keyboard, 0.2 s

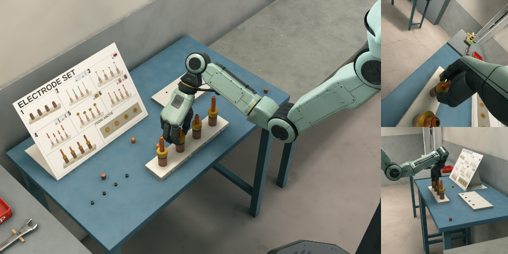R -35 1311 1161, 0 100 0, -63 0 -78, 29, tips 19 31 148, 30 80 150, 8 79 149, -14 48 78. Base. Camera 1402, 0 74 68, 100 0 0

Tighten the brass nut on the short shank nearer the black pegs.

> e5 x16 thumb 0 3 -1 index 0 -2 -1 middle 0 -2 0 ring 0 0 -1
